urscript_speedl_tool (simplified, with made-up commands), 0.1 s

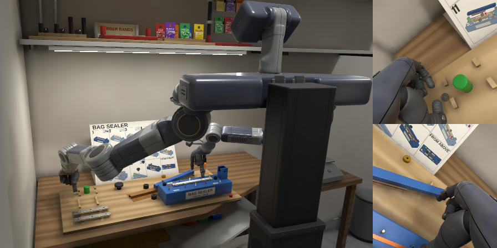R 69 569 1346, 3 100 -4, -43 5 90, 63, tips 15 -7 124, 15 100 125, 6 44 75, -10 40 66, -21 39 59. L -467 622 1224, 0 100 0, 43 0 -90, 12, tips 17 -28 106, 17 -66 108, 6 -44 74, -10 -41 66, -22 -39 59. Base. Camera 657, 1 25 97, 100 -3 0

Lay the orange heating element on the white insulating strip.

right: speedl(in_tool([-0.004, -0.002, 0.019, 0.00, 0.00, 0.00]), a=5)
right: rq_move(85)
right: set_thumb([0.000, 0.000, 0.000])
right: set_index([0.000, 0.000, 0.000])
right: set_middle([0.000, 0.000, 0.000])
right: set_ring([0.000, 0.000, 0.000])
right: set_little([0.000, 0.000, 0.000])
left: speedl(in_tool([0.000, 0.000, 0.000, 0.00, 0.00, 0.00]), a=5)
left: rq_move(222)
left: set_thumb([0.000, 0.000, 0.000])
left: set_index([0.000, 0.000, 0.000])
left: set_middle([0.000, 0.000, 0.000])
left: set_ring([0.000, 0.000, 0.000])
left: set_little([0.000, 0.000, 0.000])
set_base([0.000, 0.000, 0.00])
